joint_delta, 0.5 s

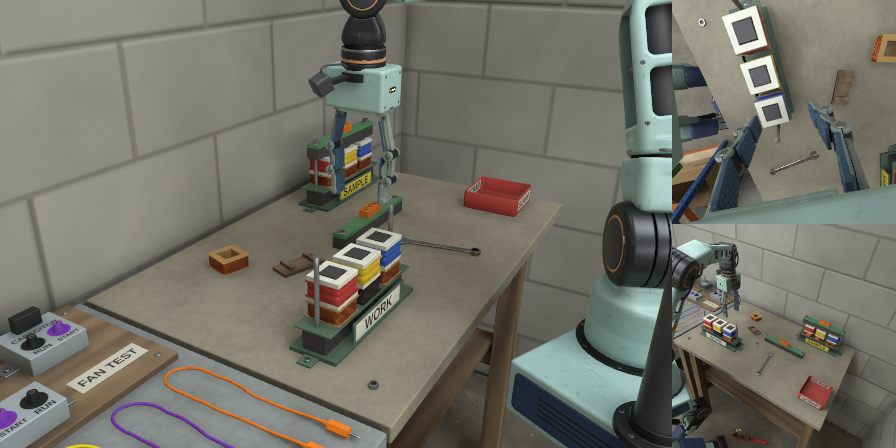R joints 41 21 84 102 -22 77 -66, 400 187 202, 1 -1 -100, 91 41 1, 70. Torso joints 221. Base. Camera -319 717 530, 76 -51 -40, -56 -83 0

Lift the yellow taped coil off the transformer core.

R456475503580522427567500 B500500500
